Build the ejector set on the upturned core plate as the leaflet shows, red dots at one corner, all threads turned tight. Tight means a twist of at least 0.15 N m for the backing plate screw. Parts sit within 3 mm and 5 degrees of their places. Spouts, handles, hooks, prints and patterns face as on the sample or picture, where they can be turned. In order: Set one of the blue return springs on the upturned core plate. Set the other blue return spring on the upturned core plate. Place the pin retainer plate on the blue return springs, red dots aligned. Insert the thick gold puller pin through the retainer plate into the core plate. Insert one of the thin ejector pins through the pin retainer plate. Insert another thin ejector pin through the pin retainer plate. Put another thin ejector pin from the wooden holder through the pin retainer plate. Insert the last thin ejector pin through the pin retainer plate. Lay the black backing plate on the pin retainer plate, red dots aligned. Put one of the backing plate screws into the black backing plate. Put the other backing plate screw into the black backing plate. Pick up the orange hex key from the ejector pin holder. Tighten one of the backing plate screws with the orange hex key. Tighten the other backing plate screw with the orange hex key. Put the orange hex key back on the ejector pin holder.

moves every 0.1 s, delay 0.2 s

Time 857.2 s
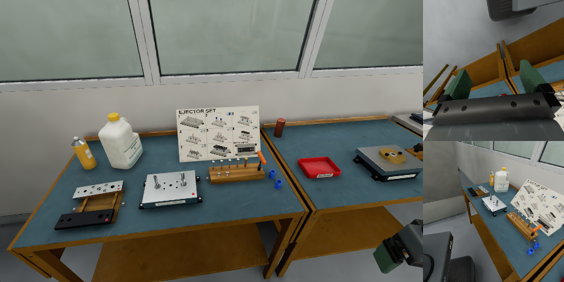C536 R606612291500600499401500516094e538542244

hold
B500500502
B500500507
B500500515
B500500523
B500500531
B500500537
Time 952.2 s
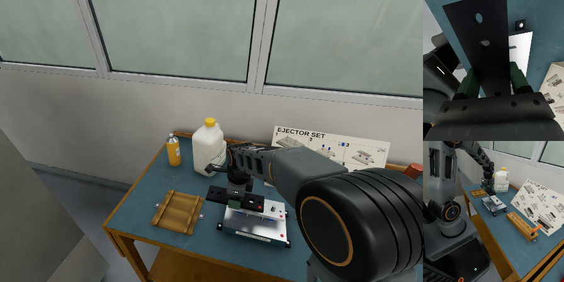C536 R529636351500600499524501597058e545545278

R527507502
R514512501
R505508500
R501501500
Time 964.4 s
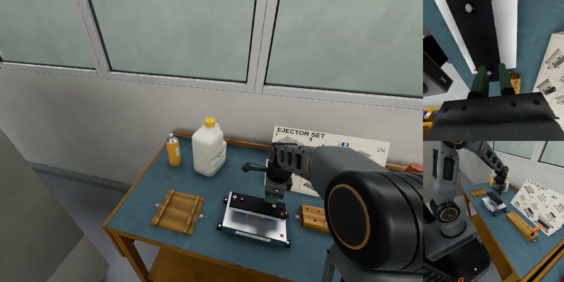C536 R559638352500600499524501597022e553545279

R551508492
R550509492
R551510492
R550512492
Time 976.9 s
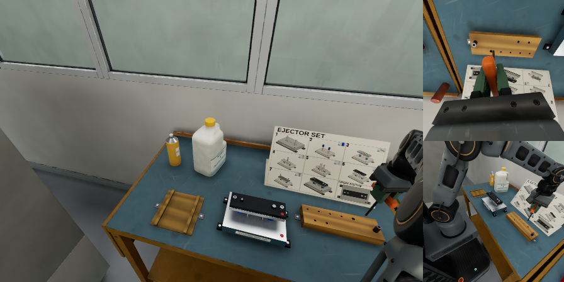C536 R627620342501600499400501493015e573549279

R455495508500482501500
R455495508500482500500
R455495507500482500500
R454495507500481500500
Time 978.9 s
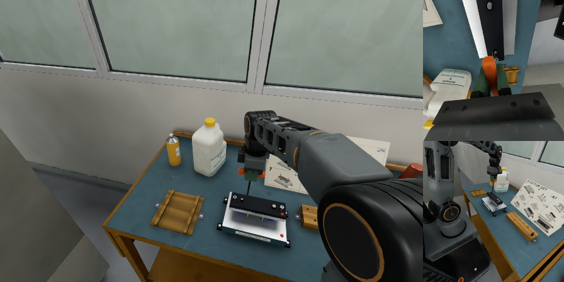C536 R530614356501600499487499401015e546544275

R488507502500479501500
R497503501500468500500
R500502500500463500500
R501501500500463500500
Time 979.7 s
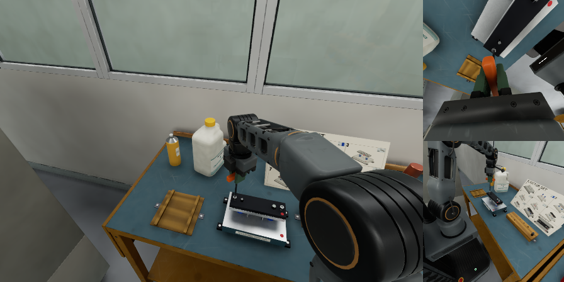C536 R524618357501600499567499426015e543545278

hold
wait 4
R500501500
R500503500
R500504499
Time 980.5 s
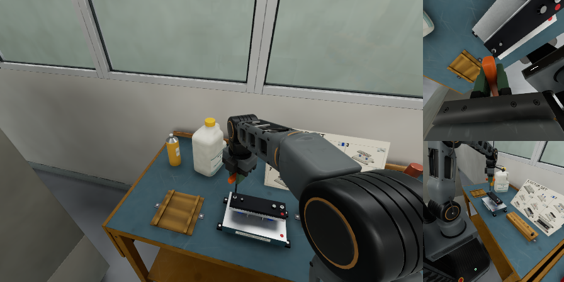C536 R524618357501600499572499431015e543545278

R500504500
R500503500
R500503500
hold
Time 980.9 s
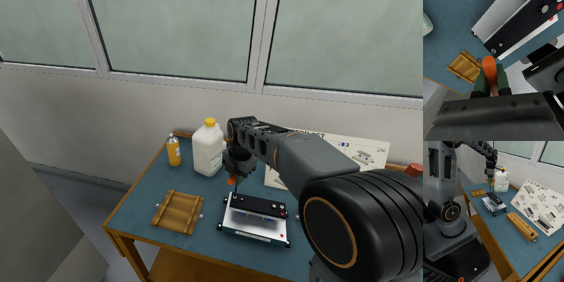C536 R524619357501600499572499431015e543545279

hold
R500501500500521500500
R500501500500543500500
R500501500500553500500
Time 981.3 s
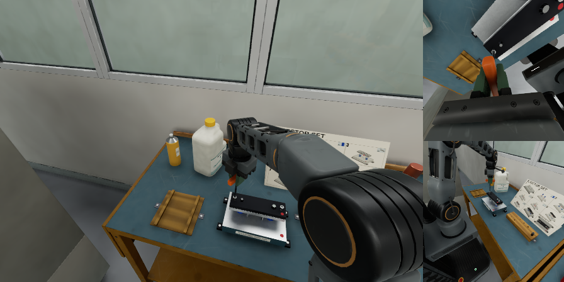C536 R524620357501600499570499429015e543545279

R500501500500553500500
R501501500500553500500
R501501500500553500500
R500501500500554500500
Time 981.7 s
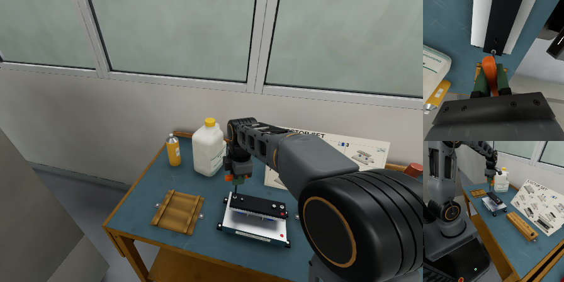C536 R524620357501600499502499400015e543545278

R500501500500554500500
R500501500500553500500
R500501500500553500500
R500501500500553500500
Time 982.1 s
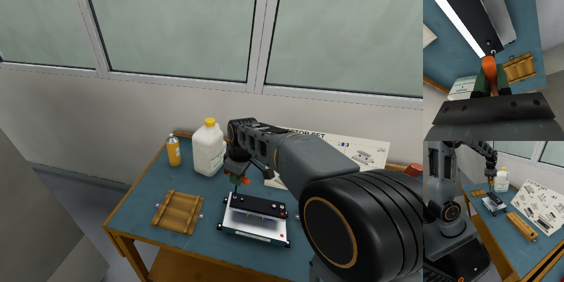C536 R524620357501600500430500428015e543545278

R500501500500553500500
R500501500500554500500
R500501500500554500500
R500501500500554500500
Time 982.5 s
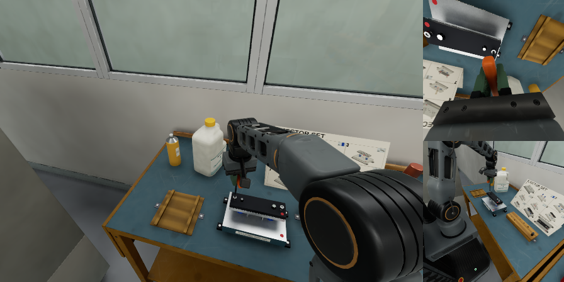C536 R524620357501600500400501498015e543545278

R500501500500553500500
R500501500500553500500
R500501500500553500500
R500501500500554500500
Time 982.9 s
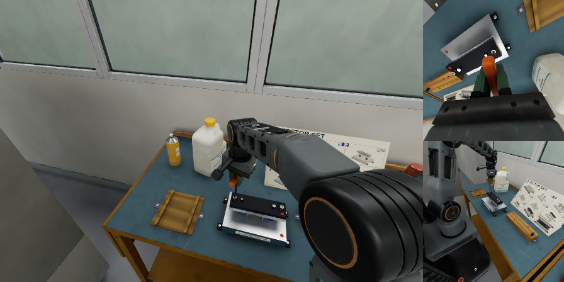C536 R524620357501600500428501569015e543545278

R500501500500553500500
R500501500500554500500
R500501500500553500500
R500501500500554500500
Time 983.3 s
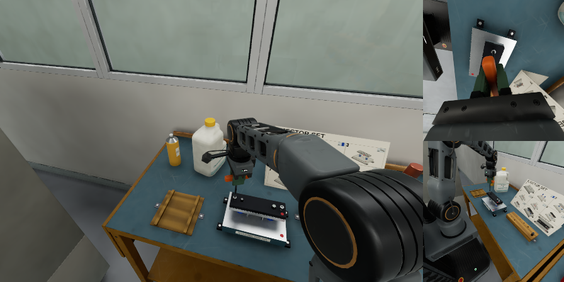C536 R524620357501600499498501600015e543545278

R500501500500553500500
R500501501500553500500
R500501501500550500500
R500501500500532500500
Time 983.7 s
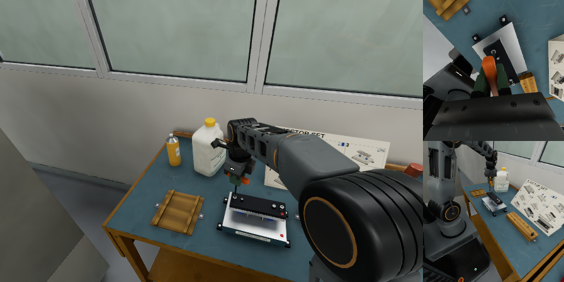C536 R524620357501600499562500579015e543545278

R500500500500512500500
hold
hold
R500497500500494500500
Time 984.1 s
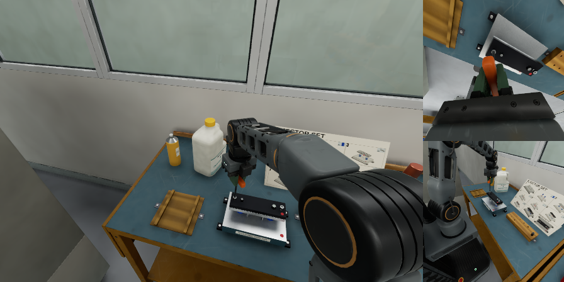C536 R524620357501600499591500541015e543545279

R500494500500487500500
R500494500500470500500
R500497500500454500500
R500499500500447500500
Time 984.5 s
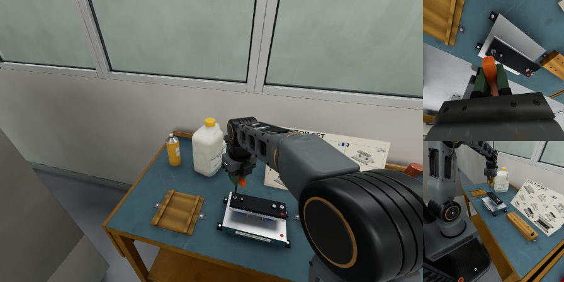C536 R524619357501600499587500549015e543545278

R500500500500446501500
R500500500500446501500
R500500500500445500500
R500499500500445500500
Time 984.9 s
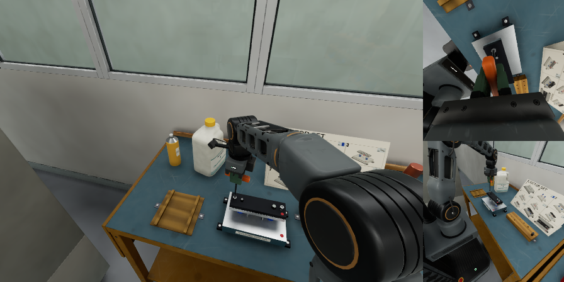C536 R524619357501600499523501597015e544545278

R500499500500446500500
R501500501500446500500
R500500500500445500500
R500500500500445500500
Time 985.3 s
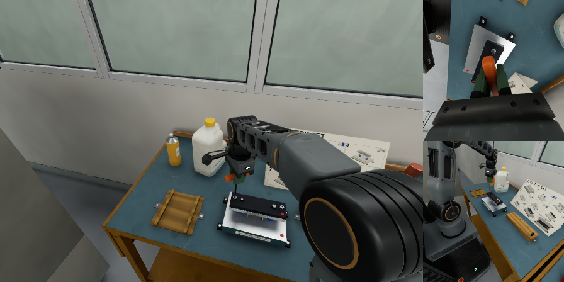C536 R524619357501600499455501589015e543545278

R500499500500446500500
R500499500500445500500
R500499500500445500500
R500500500500446500500
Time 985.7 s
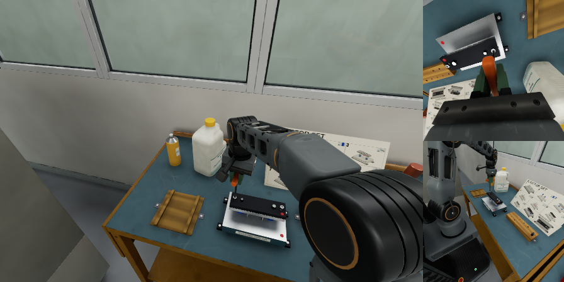C536 R524619357501600500402501520015e543545278

R500500500500445500500
R500500500499445500500
R500499500499445500500
R500500500500446500500
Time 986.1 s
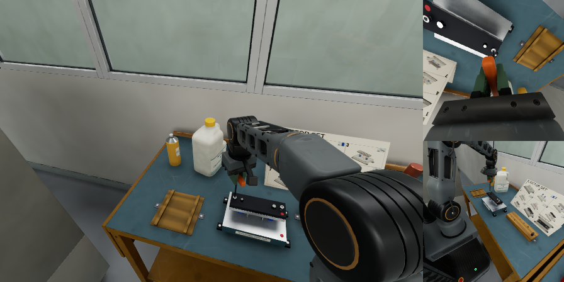C536 R524619357501600500413501451015e543545278

R500500500500445501500
R500499500500445501500
R501499500500446500500
R501499500501445500500
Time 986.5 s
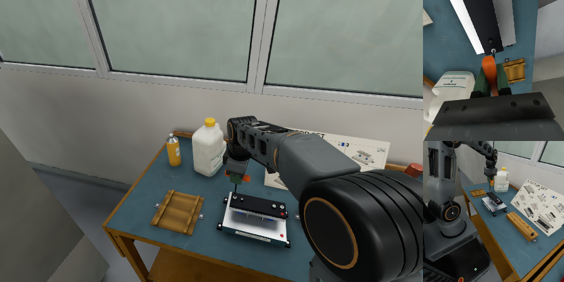C536 R524619357500600499484499401015e543545278

R500500500500445500500
R500500500500446500500
R500500500500449500500
R500503499500467500500
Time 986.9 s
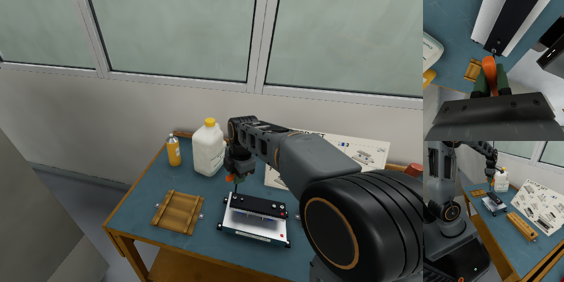C536 R524619357501600499552499415015e543545278

R500506499500488500500
R500505500
hold
R500500500500500500500
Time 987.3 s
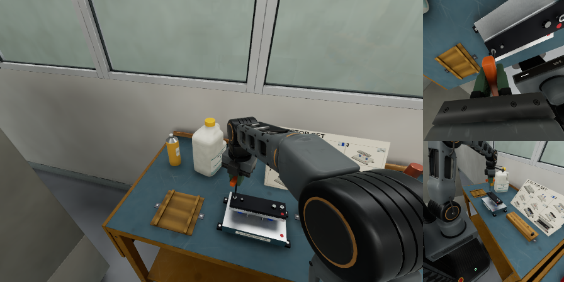C536 R524620357501600499586499449015e543545278

hold
R500500500500504500500
R500501500500523500500
R500501500500543500500
R500501500500553500500
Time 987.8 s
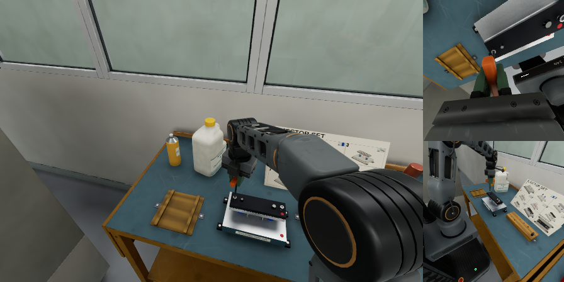C536 R524620357501600499583499444015e543545279

R500501500500556500500
R500501500500556500500
R500501500500555500500
R500501500500556500500
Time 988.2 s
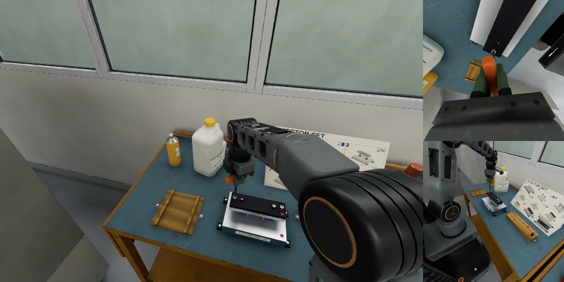C536 R524620357501600499520499402015e543545278

R500501500500556500500
R501501500500556500500
R501501500500556500500
R500501500500556500500
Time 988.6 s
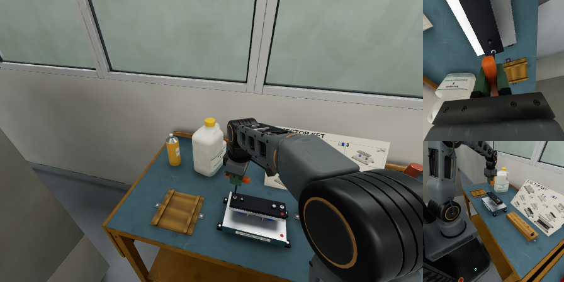C536 R524620357501600500443500418015e543545278

R500501500500556500500
R500501500500556500500
R500501500500556500500
R500501500500555500500
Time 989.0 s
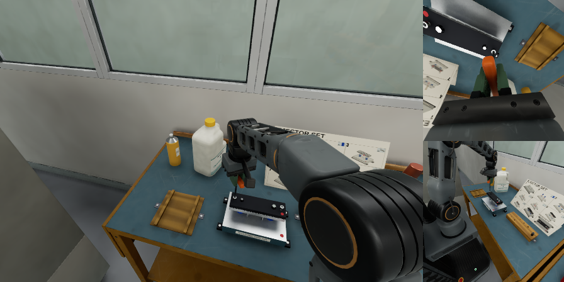C536 R524620357501600500401501486015e543545278

R500501500500556500500
R500501500500556500500
R500501500500556500500
R500501500500556500500
